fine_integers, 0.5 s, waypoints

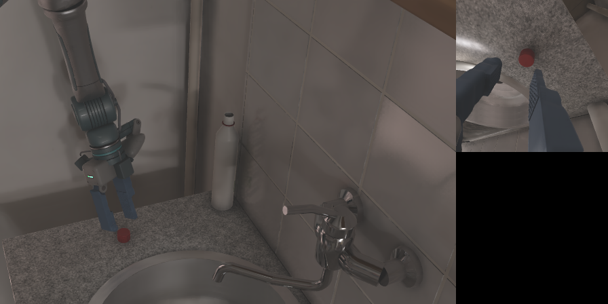R 483 197 62, 17 -29 -94, 87 50 1, 46. Camera 198 -791 956, 38 73 -57, 91 -42 7
48346,19657,6173,14219,24479,-2406,4551

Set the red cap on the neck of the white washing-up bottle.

48261,19659,2234,14202,24490,-2425,3950
